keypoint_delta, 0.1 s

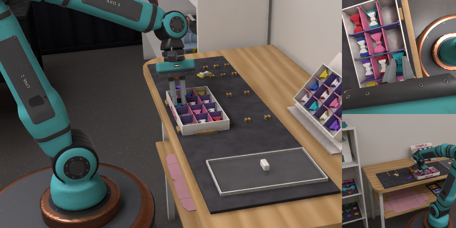R -5 615 1311, 7 93 -37, -98 0 -19, 16. Camera 658, -2 45 89, 100 5 0

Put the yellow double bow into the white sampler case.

R502470502498500501498500502
